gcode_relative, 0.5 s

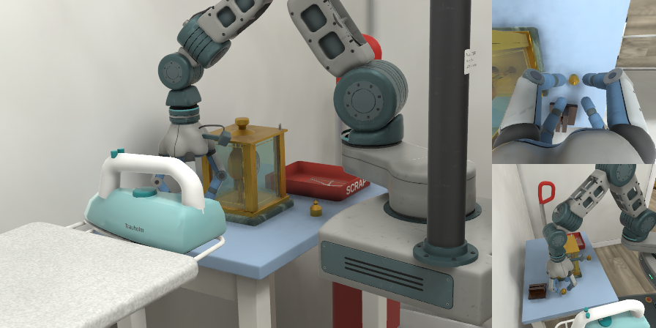R 562 81 64, 0 0 -100, 60 80 -1, 47, tips 0 -33 157, 34 0 157, 0 33 158, -33 0 157. Base. Camera -613 1124 560, 67 -69 -26, -72 -69 -4

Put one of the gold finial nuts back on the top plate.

G91 G1 X-0.6 Y-0.1 Z-29.4 A0.0 B0.0 C0.0 S36.7
M100 (thumb) 0.0 4.5 0.0
M100 (index) -4.4 0.0 0.4
M100 (middle) 0.0 -5.9 -1.0
M100 (ring) 4.4 0.0 0.1
